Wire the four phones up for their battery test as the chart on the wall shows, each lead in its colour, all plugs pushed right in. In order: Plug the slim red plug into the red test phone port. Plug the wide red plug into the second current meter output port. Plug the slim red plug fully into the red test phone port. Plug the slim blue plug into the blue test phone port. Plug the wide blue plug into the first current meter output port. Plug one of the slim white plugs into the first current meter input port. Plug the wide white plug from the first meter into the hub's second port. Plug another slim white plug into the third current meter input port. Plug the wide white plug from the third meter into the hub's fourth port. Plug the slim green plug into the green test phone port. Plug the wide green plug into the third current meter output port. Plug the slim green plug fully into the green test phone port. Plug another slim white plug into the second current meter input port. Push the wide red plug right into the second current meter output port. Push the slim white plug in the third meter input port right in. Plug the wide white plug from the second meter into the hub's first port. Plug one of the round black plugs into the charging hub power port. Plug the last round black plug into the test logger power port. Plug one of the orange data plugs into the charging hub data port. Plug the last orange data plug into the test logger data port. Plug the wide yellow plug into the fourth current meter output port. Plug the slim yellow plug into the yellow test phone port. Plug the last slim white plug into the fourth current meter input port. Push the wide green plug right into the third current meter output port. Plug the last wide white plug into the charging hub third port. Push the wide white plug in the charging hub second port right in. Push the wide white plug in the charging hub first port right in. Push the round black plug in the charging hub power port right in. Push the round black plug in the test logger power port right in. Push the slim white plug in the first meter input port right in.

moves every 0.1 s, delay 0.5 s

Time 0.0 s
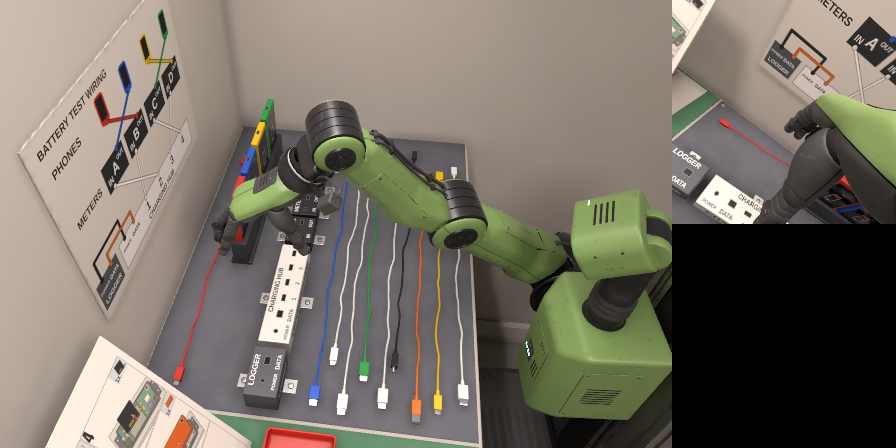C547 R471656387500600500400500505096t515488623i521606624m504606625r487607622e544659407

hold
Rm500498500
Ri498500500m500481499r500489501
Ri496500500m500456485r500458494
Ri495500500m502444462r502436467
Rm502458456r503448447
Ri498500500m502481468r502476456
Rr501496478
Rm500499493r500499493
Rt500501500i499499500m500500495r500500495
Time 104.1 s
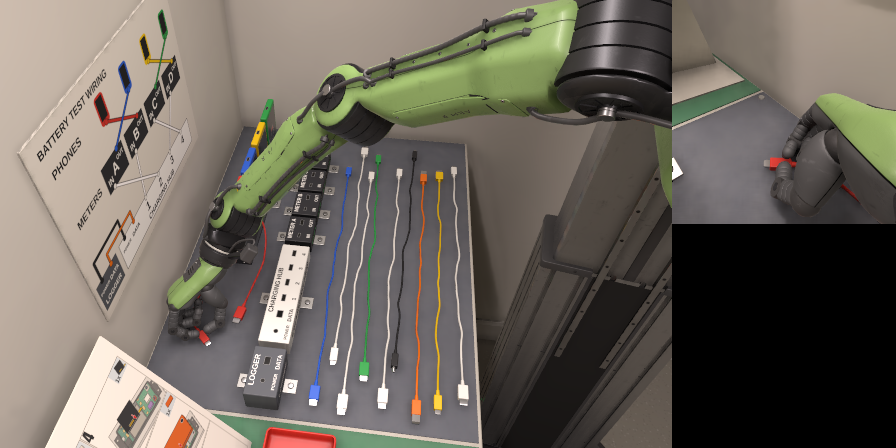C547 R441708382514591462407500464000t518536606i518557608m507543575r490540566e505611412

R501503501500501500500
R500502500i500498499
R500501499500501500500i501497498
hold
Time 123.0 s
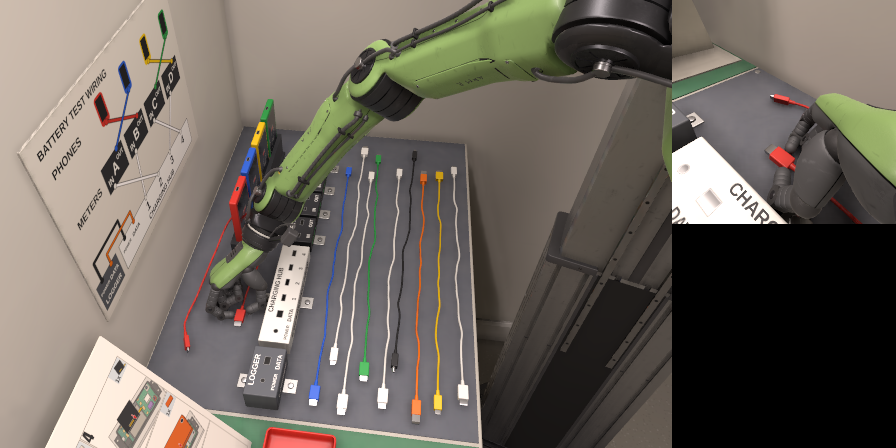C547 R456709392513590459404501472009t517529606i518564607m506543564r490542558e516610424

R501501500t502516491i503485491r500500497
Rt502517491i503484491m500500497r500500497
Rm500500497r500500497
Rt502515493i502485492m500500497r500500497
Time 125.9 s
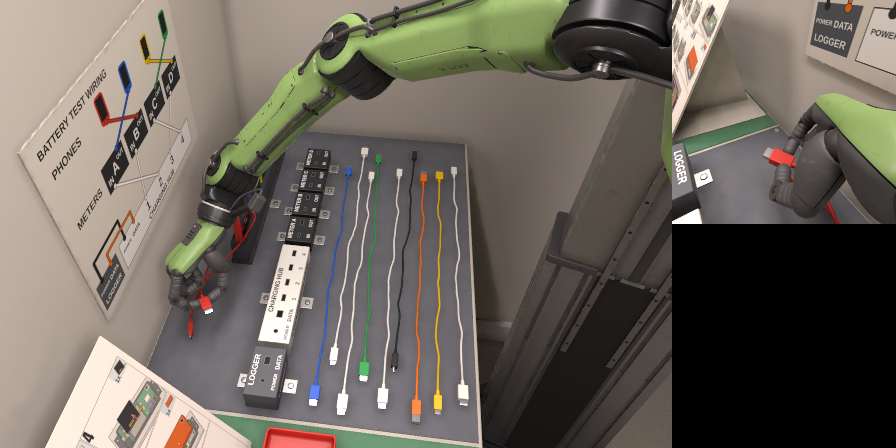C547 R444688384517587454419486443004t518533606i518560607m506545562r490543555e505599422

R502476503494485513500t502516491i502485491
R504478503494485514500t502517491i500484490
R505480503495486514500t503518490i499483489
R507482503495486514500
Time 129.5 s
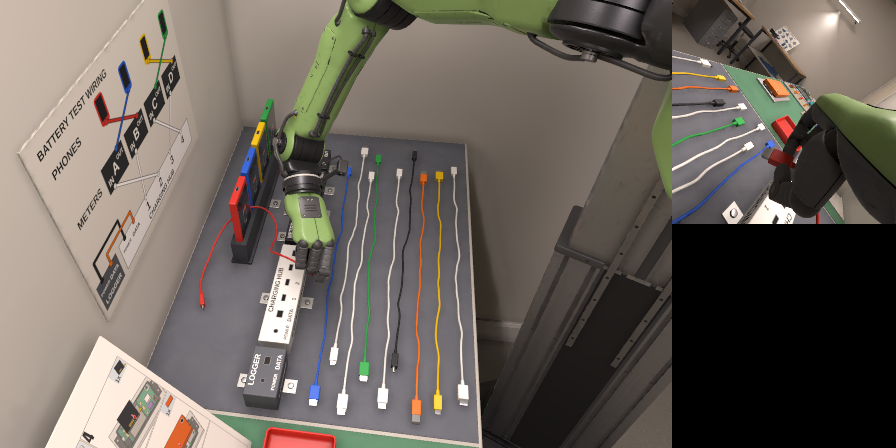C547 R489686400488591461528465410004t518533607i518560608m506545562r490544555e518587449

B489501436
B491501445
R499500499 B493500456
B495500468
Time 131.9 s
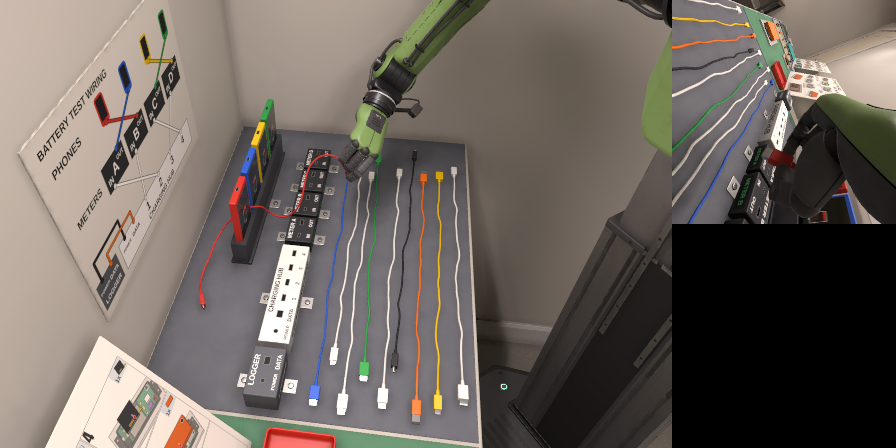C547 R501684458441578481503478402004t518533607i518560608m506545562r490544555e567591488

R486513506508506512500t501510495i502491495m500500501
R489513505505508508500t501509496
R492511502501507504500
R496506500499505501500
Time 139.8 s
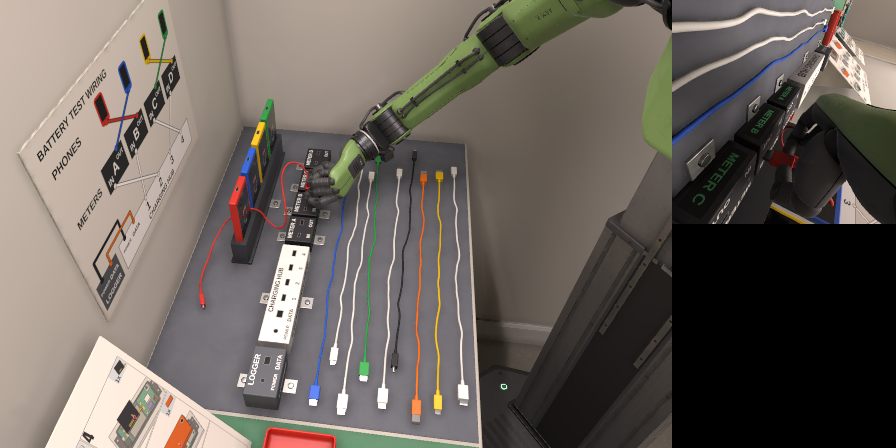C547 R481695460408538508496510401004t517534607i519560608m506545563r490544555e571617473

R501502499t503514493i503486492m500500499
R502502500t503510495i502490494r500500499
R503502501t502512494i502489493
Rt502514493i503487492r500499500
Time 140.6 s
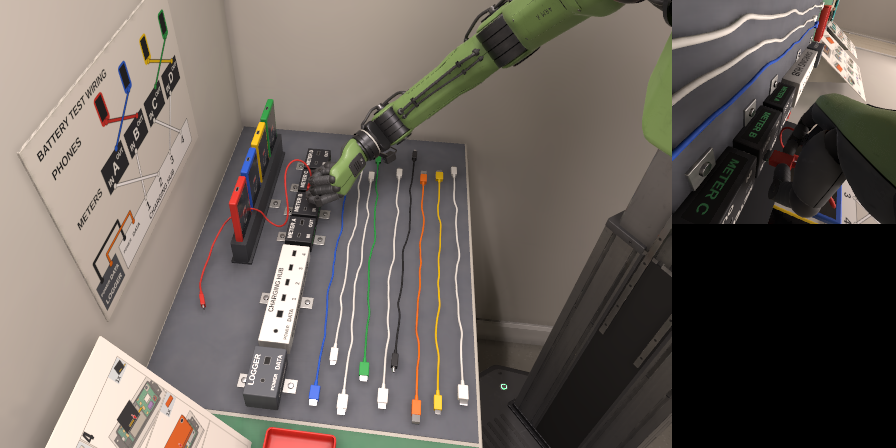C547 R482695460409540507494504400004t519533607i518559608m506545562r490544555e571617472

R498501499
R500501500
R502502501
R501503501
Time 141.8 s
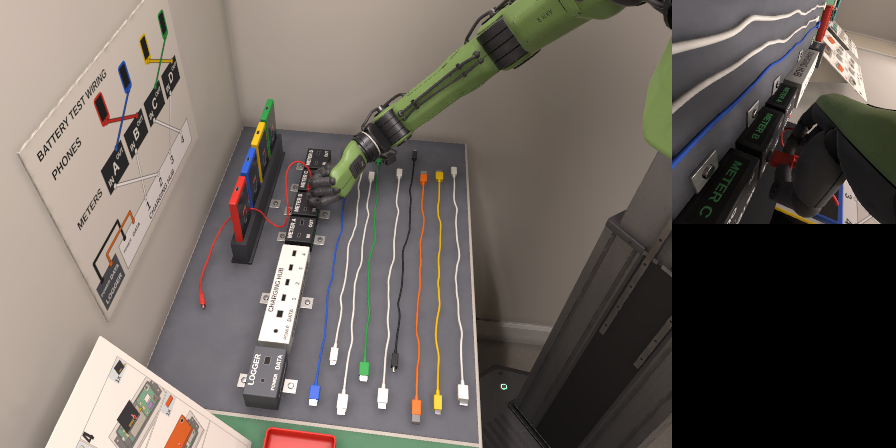C547 R482696460409540508494504400004t518534607i518560608m506545562r490543555e571618471

R500504501
hold
R501504502
R502505502
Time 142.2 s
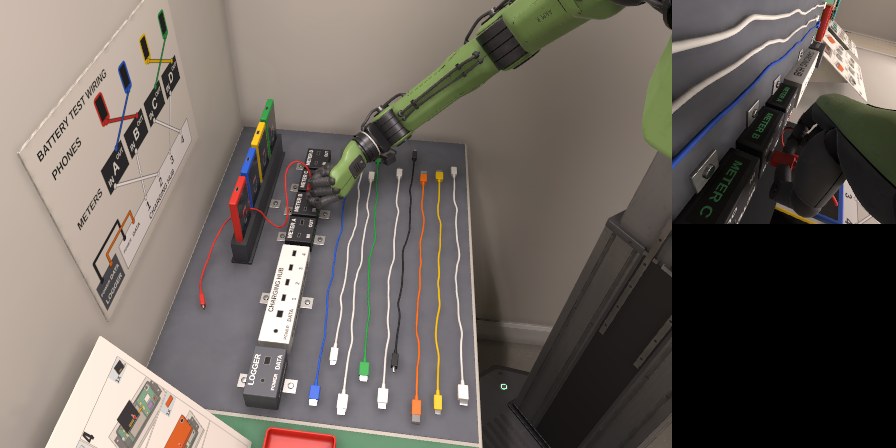C547 R482696460409540508493504400004t518534607i518560608m506545562r490543555e571618471

hold
R501505502501501501500
R499505503
R498506503501502501500
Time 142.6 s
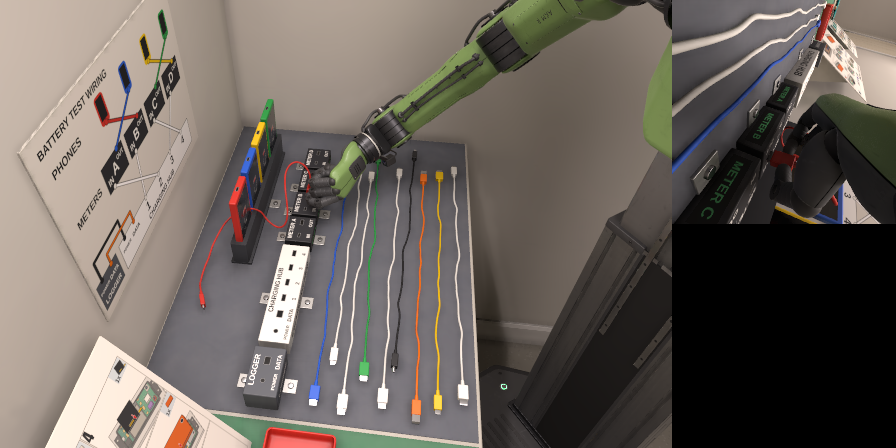C547 R482696460408539508493504400004t517534607i518560608m506545562r490543555e571619471

R498506503500502501500
R500506503500501501500
R502505503
R503505503
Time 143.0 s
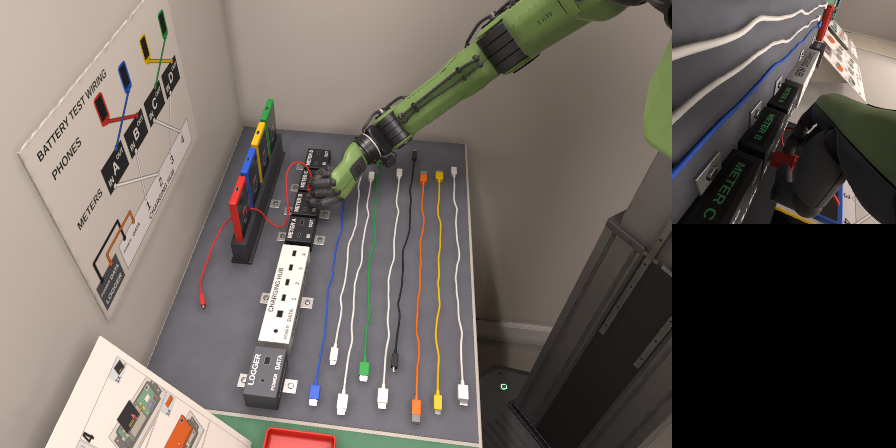C547 R482697460408538508493504400004t517534607i518560608m506545562r490543555e571619470

hold
R502505503501501500500
hold
hold
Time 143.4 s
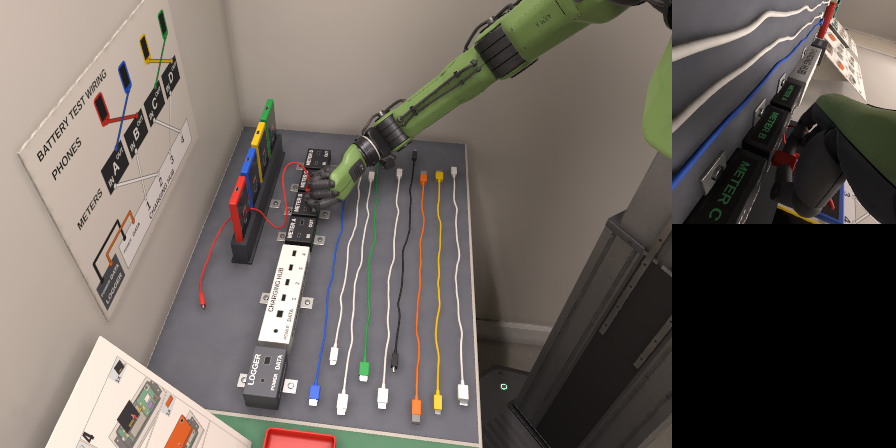C547 R481698461407536509492504400003t517534607i518560608m506545562r490543555e570620469

hold
R501503502t503511495i502489494
R501503502500500500500t501500500i500499500
R501502501t500498500i500501500
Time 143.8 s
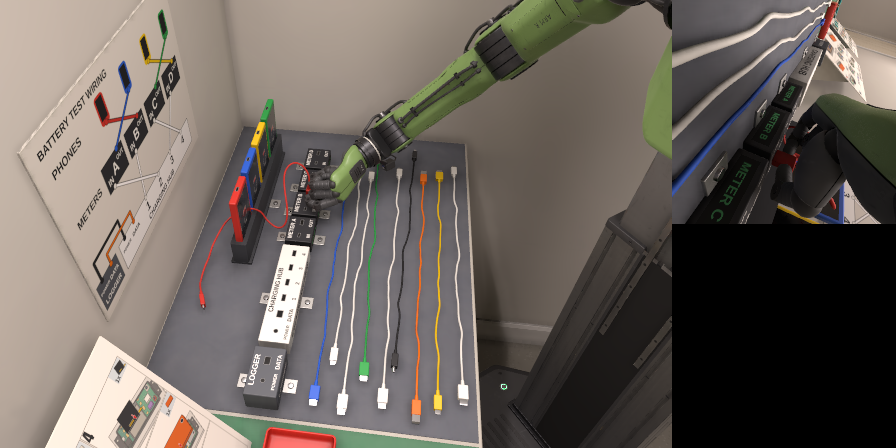C547 R482698461407535509492504400003t517534607i518560608m506545562r490543555e570621468

R501502501t500497500i500503500
Rt500495501i500503499
R501500501t500496500i500505499m500499503r500499503
R504499500500499500500m500499506r500498506
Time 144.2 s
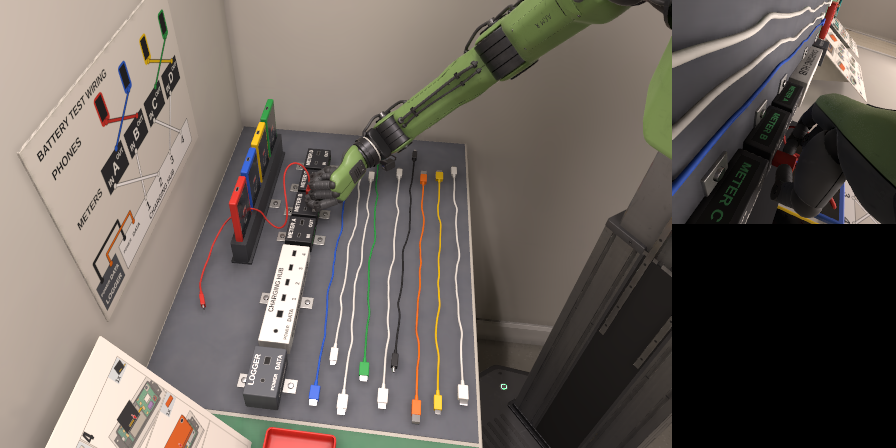C547 R482698460407536509492505400004t517534607i518560608m506545562r490543555e570621468

R508497498499498499500i499502500m500500507r500498508
R511494495499496499500m500500506r500498506
R511489493499494499500t501499500m500500506r500499505
R510486493499493499500m500499505r500500503
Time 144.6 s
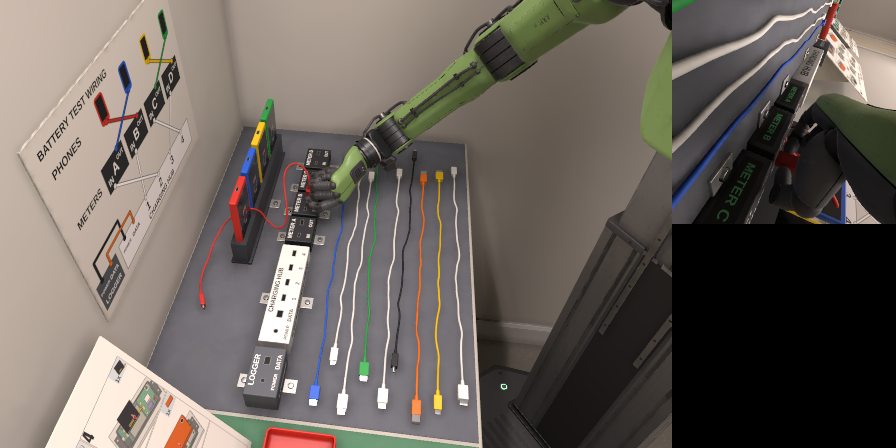C547 R482699461407536509492504400009t517530607i518564608m506545562r490543555e570621468

R508485494499493499500
R505490496499496499500
hold
R500499500500500500500
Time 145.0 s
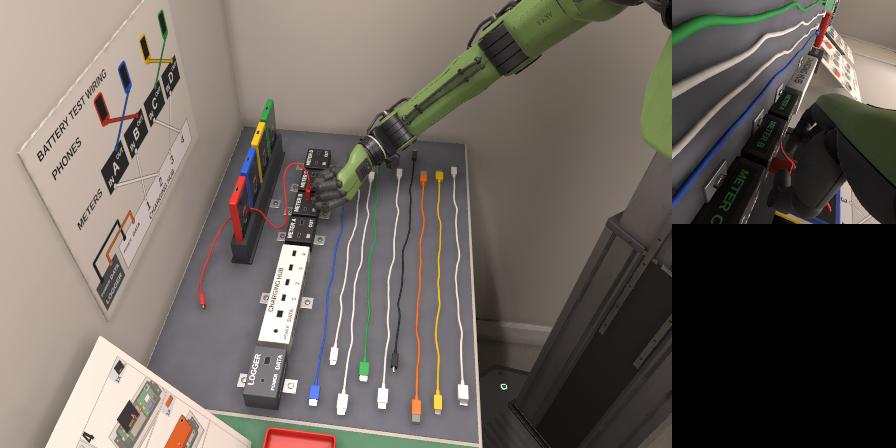C547 R485697459407537504497503400012t517528607i517567608m506544570r490540563e572620470

hold
hold
hold
R510496494499497499500t500502499i500498499
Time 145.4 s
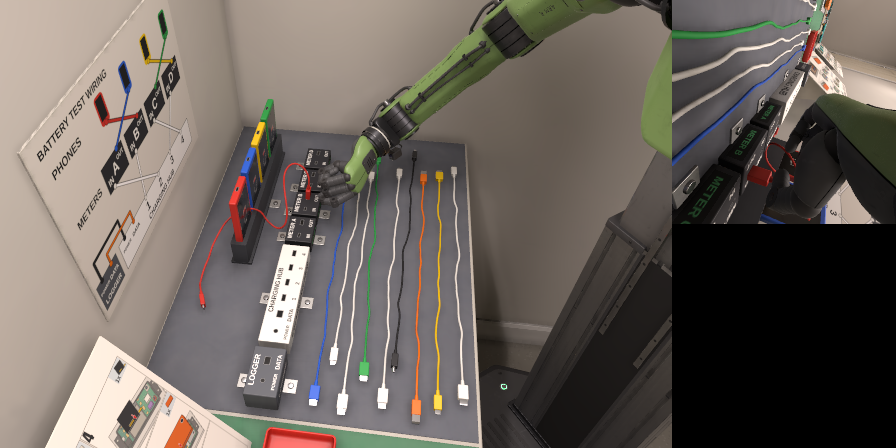C547 R488693457408539496505502400012t518528607i517567608m506543574r490540566e574614475

R520492486498493497500t500504499i501496499m500500498r500500498
R521486471495492495500t500501500i500499500m500501500r500500501
R516480456492492494500t500503499i500498499m500500499r500500499
R507477447490495493500t500499501i500501501m500500502r500500501
R498476445489498493500m500500501
R491474446489501494500t500498501i500501501r500500501
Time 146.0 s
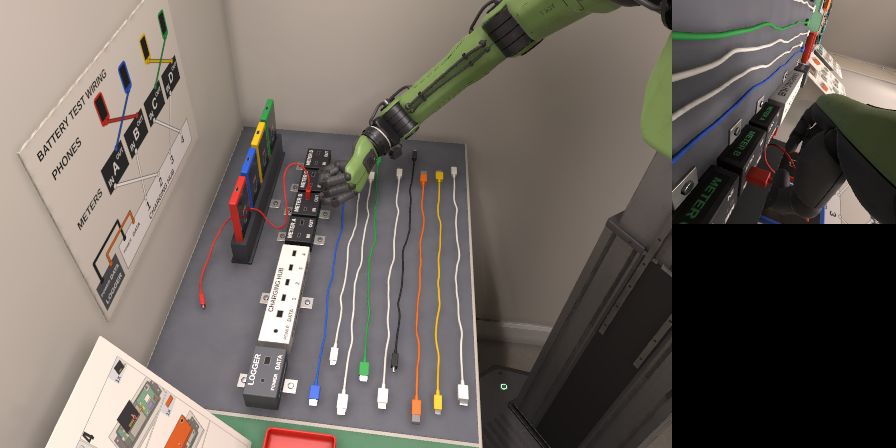C547 R489692456408539494507501400012t518528606i517566608m506543574r490540566e574613476

R486472448490503494500
R481471450490505494500
R476469453489507494500
R471467457489509494500
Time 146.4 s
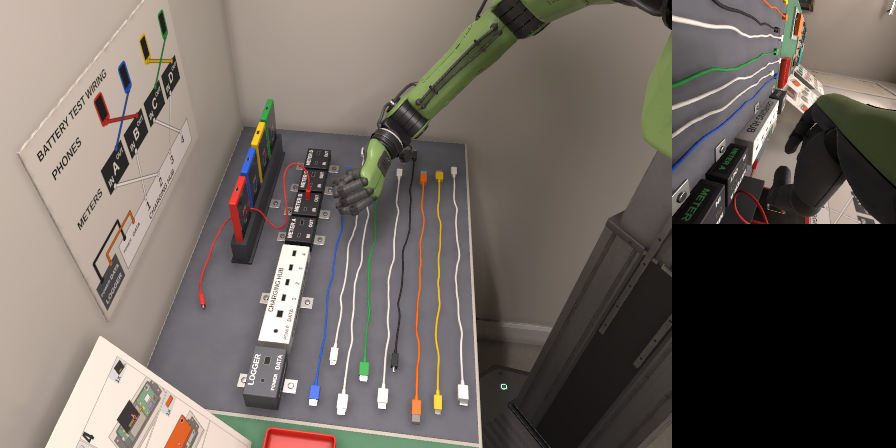C547 R496685439413545481517490402008t518531606i518564607m506543573r490540565e577608481

R468465461489511494500
R465464465489513493500
R462462469488514493500
R460461474487515493500
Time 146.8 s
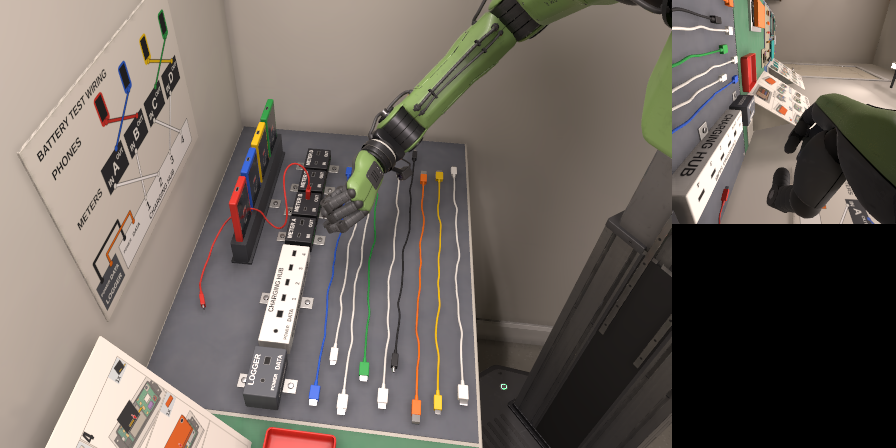C547 R490674416416550478510474404010t518529607i518565608m506544574r490540566e576609479

R458460477486517493500
R457459481485518492500
R459460484485518492500
R468468489488514494500
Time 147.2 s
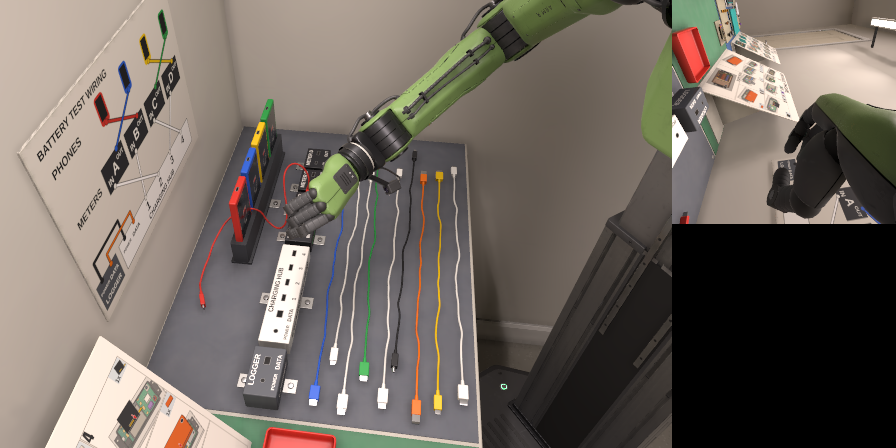C547 R477659400418555483491458409010t518529607i518565608m506544574r490540566e571616473

R479478493492510496500
R489489497496505498500
hold
hold
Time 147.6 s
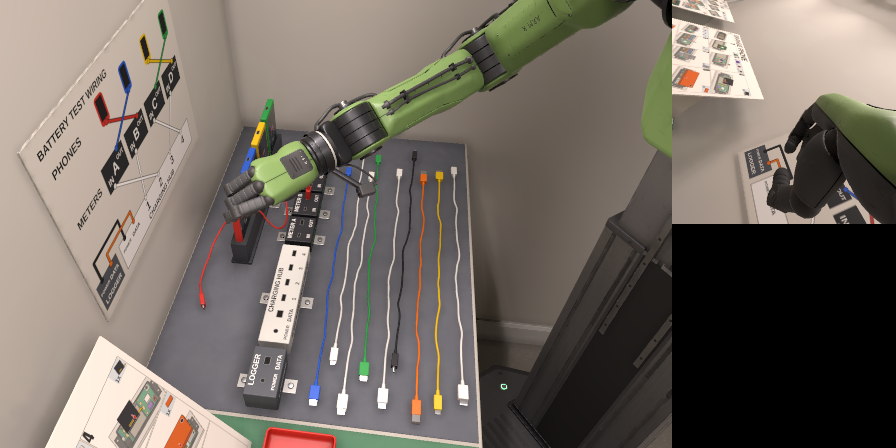C547 R459642390421561490465444425010t518529607i518565608m506544574r490540566e560624461

R499500499500500500500
hold
B500500499
B502500490
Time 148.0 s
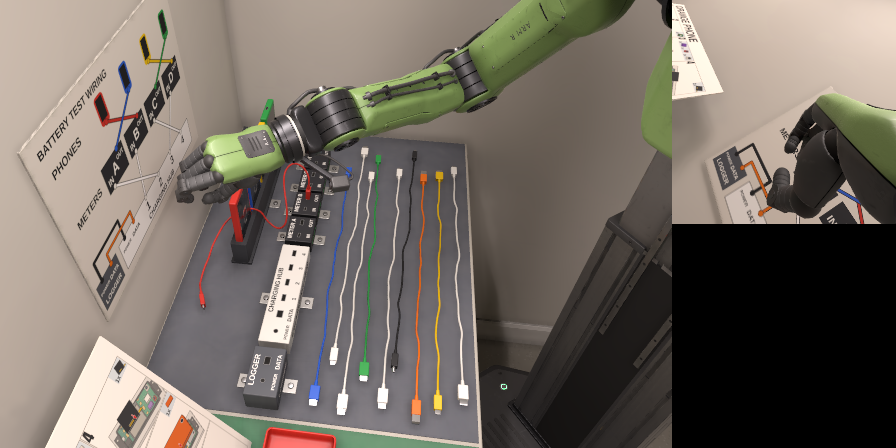C547 R450632387425566494450438439010t518529607i518565608m506544574r490540566e553627453

B505500474
R500500502 B509500457
B512499444
B514499436
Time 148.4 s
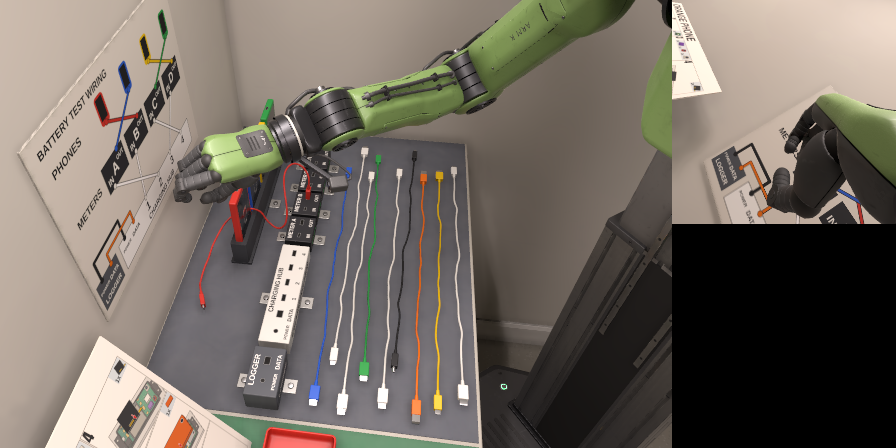C547 R449632387425566494450438440010t518529607i518565608m506544574r490540566e553627452

B514499435
B513499440
B511499449
B507500464
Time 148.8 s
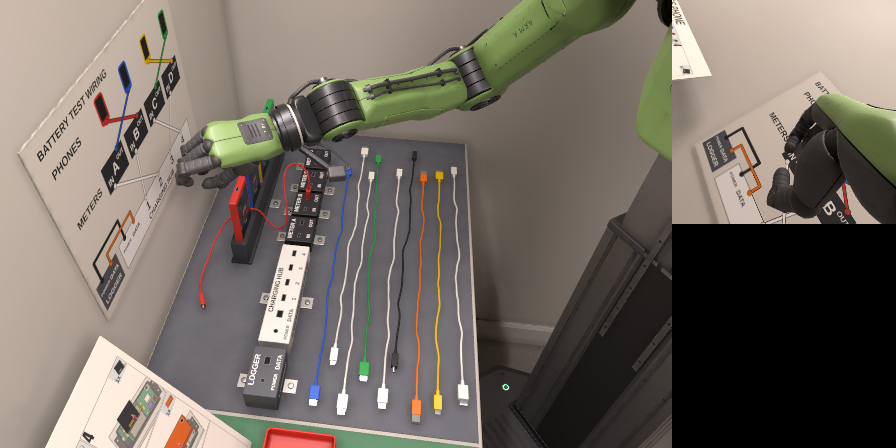C547 R448632398425566499446438443010t518529607i518565608m506544574r490540566e556627456

B503500482
hold
R500499498
hold
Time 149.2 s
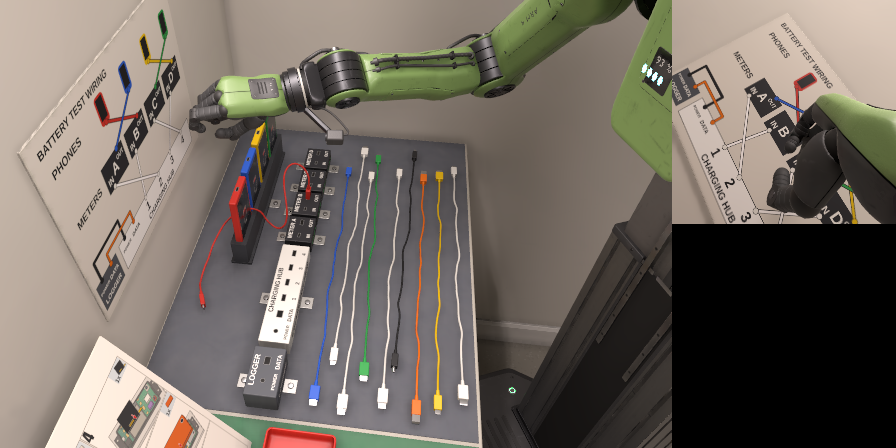C547 R449632428426566513436438454010t518529607i518565608m506544574r490540566e565627464

hold
hold
hold
hold
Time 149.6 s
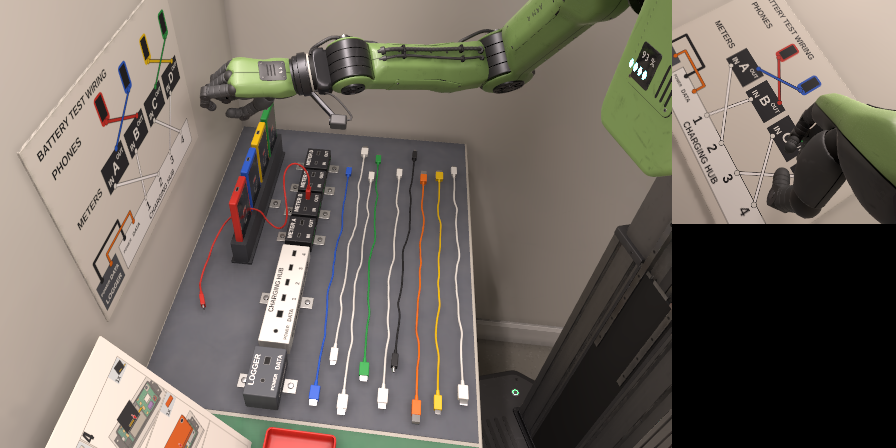C547 R451632438427566518434438459010t518529607i518565608m506544574r490540566e569627467

hold
R500503500e500503500
R500511500e500511500
R500519500e500519500
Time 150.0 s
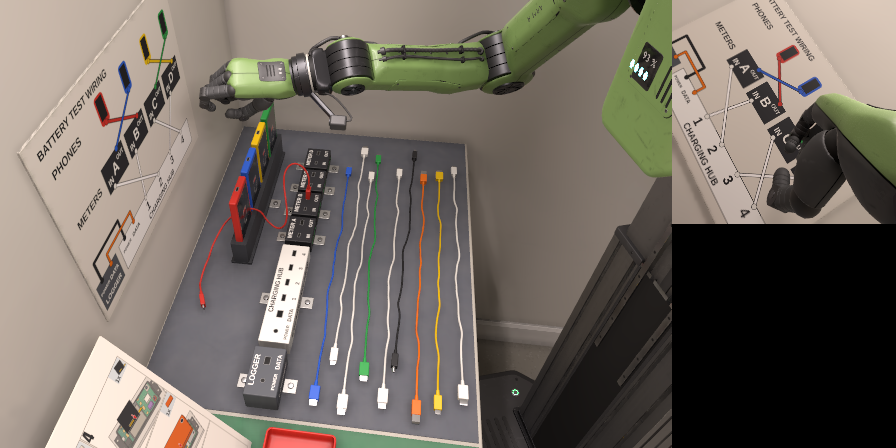C547 R450632438427566518434438459010t518529607i518565608m506544574r490540566e569627466

R500523500e500522500
R500521500e500521500
R500517500e500519501
R500509499e499511501
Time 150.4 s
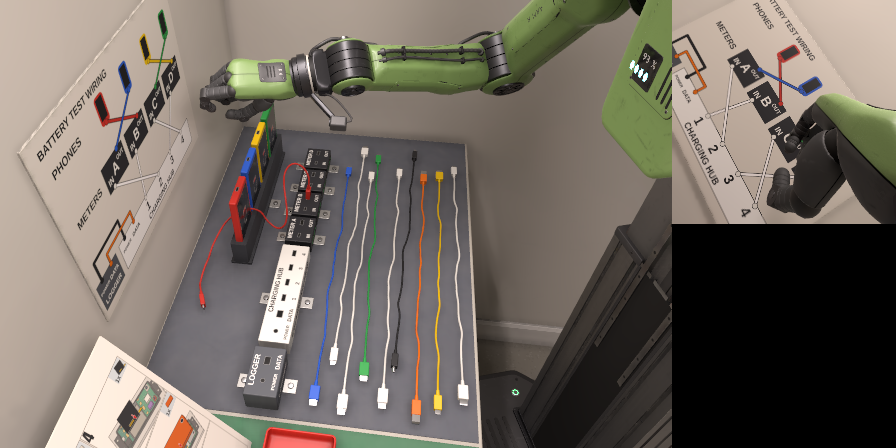C547 R451633438427566518434438459010t518529607i518565608m506544574r490540566e569627466

hold
hold
R501500500
hold
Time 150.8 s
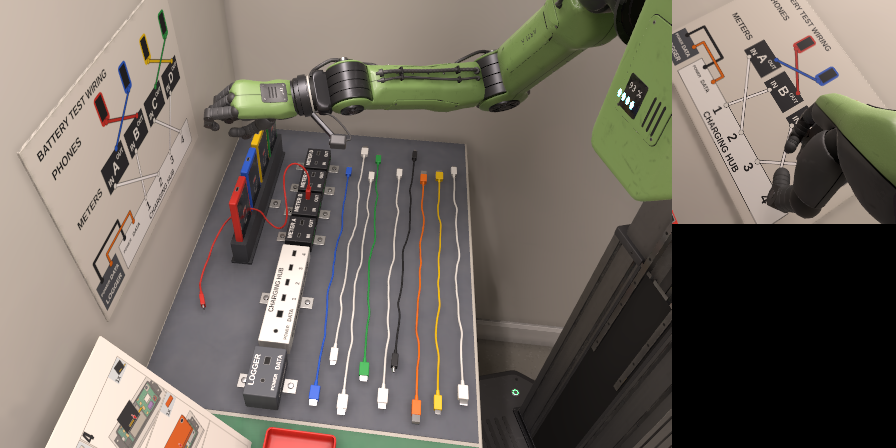C547 R450643438427566518433438459010t518529607i518565608m506544574r490540566e569636466

R500500500
R503499493502501499500
R507497485504502497500
R510499476505503493500
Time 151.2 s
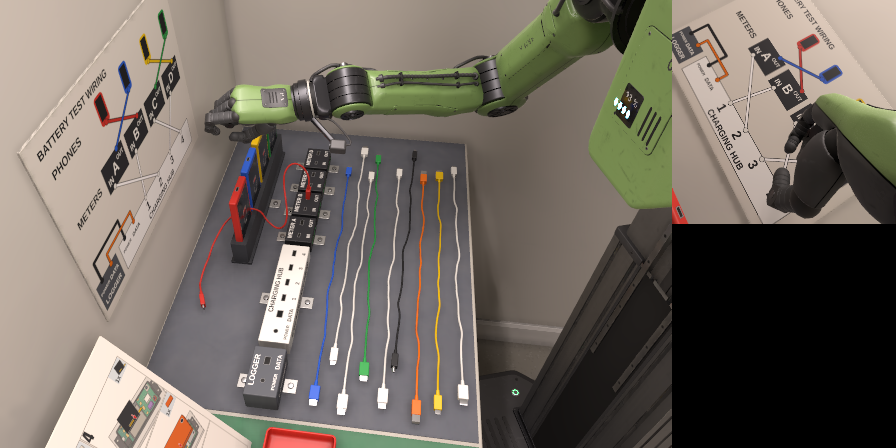C547 R450644438427566518434438459010t518529607i518565608m506544574r490540566e569639466

R511503471505505489500
R502517469500506484500
R490534470492508480500
R480546471485509479500
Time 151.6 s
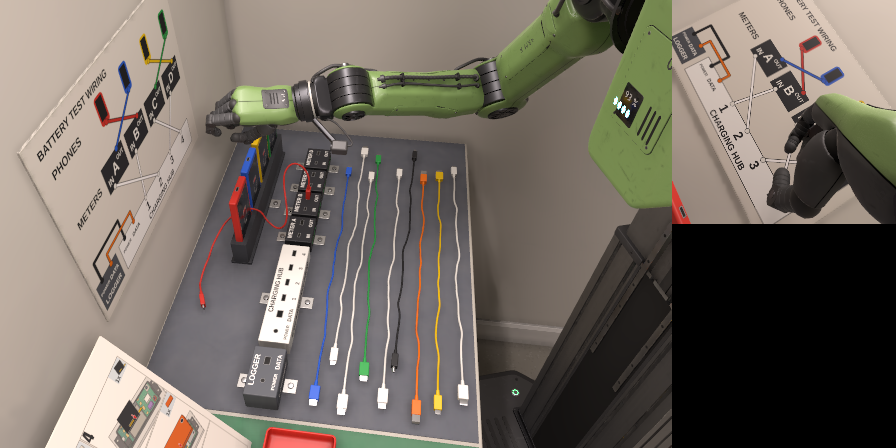C547 R452644436428566520432439458010t518529607i518565608m506544574r490540566e569639465

R475550473482510481500
R474551476481511483500
R476551477481512485500
R479551479482513486500
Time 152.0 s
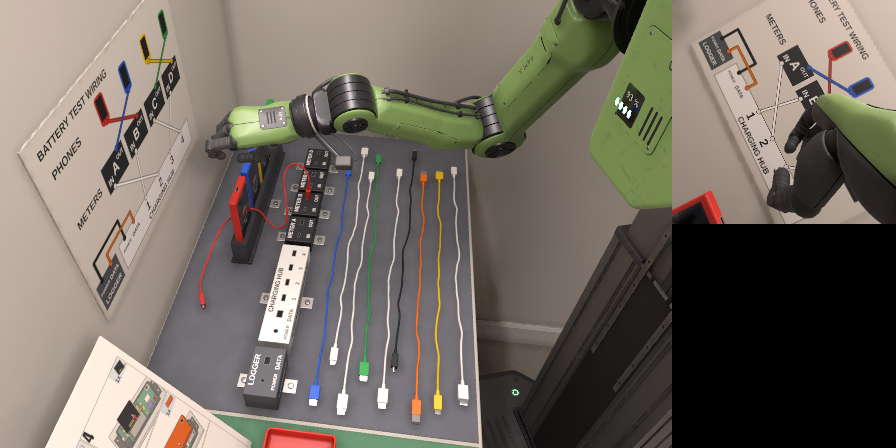C547 R454649425443578527419454463010t518529607i518565608m506544574r490540566e566647449

R482551481483513487500
R486551485485514488500
R491549489486514489500
R496539495490511491500
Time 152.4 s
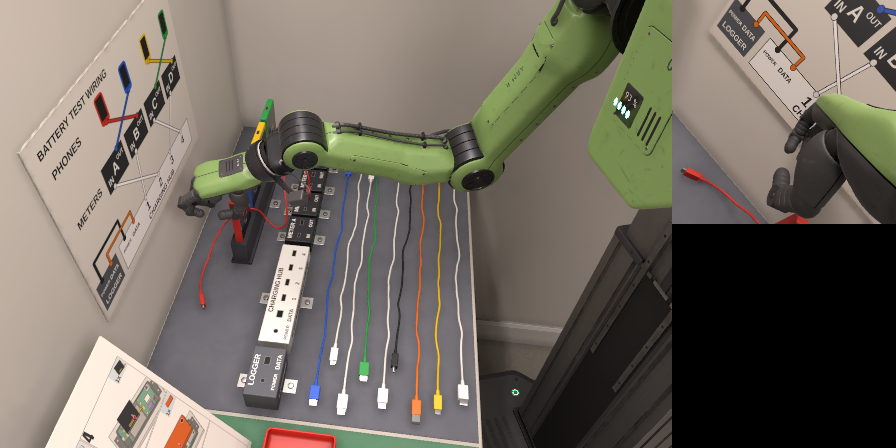C547 R445671413471595510405472486010t518529607i518565608m506544574r490540566e553649429

R499526501495507494500
R500513503498503497500
hold
hold
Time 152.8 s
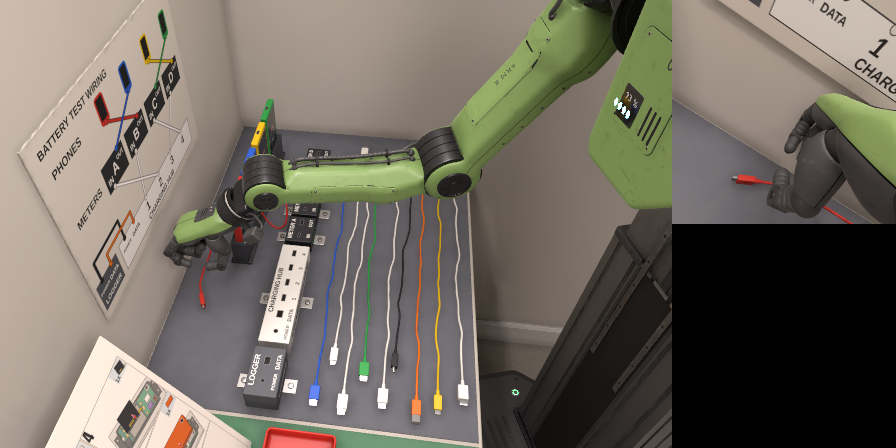C547 R438693404490599490401491510010t518529607i518565608m506544574r490540566e541644420

R500500501500500500500
hold
hold
R500502495500499500500
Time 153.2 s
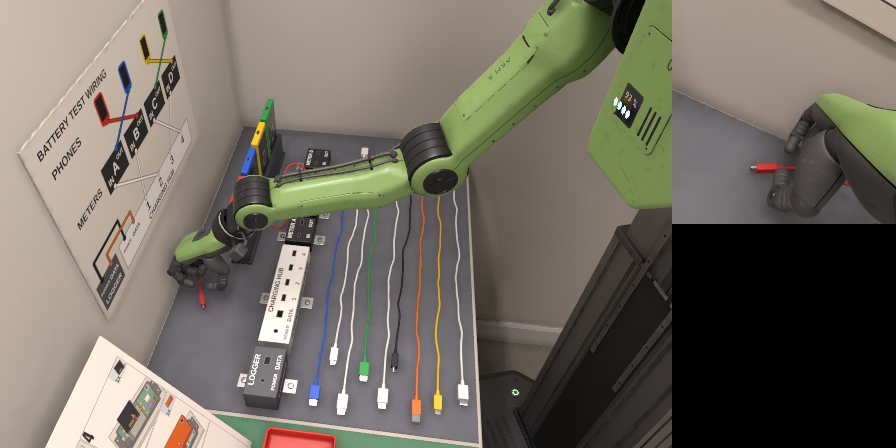C547 R438703403497599484402500519010t518529607i518565608m506544574r490540566e535640418

R499505489500498500500
R499508489500498500500
R499510495500499500500
R500510499
R500508500
R501505500
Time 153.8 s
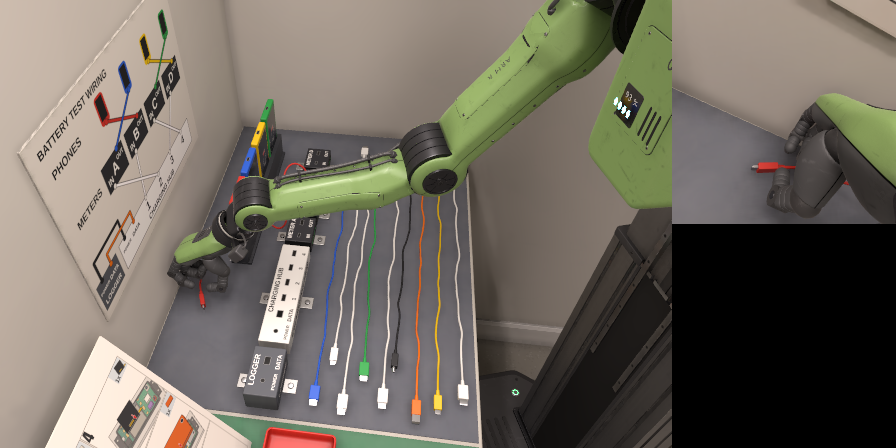C547 R438703402497599484402500518010t518529607i518565608m506544574r490540566e535640417

hold
hold
R500500500
Rt500503500i500497500
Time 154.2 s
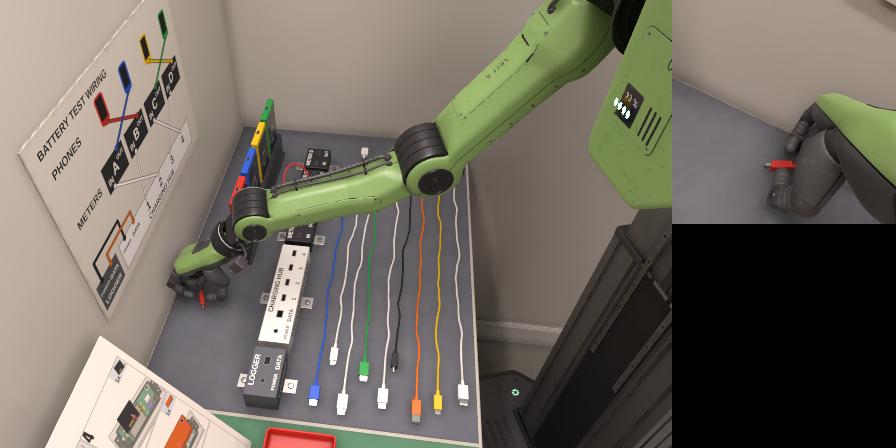C547 R438707400497599484401500517010t518529607i518565608m506544574r490540566e533639416

Rt500505500i500495500
hold
Ri501495500
Ri501495500
Rt500501500i501495500
Rt500502500i500495500
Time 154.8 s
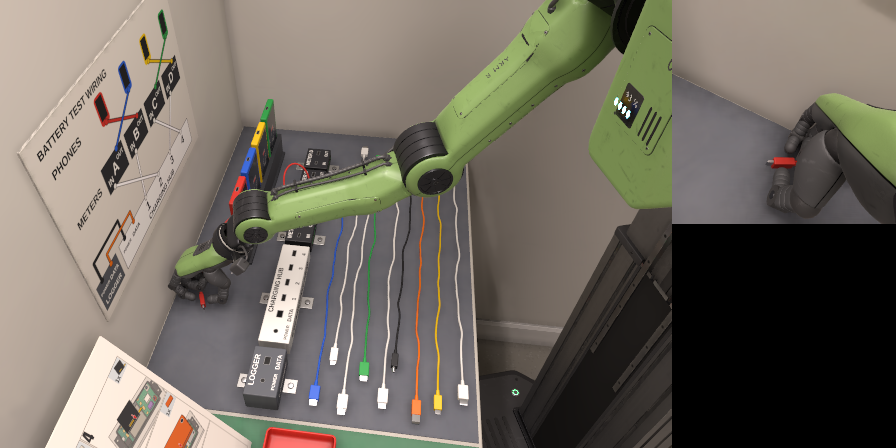C547 R438708400497599483401500517010t518529607i518565608m506544574r490540566e533638415

Rt500500499i500499499
Rt500501498i500497498m500500499r500500499
Rt500504496i501495496m500500497r500500497
Rt501507496i501493496
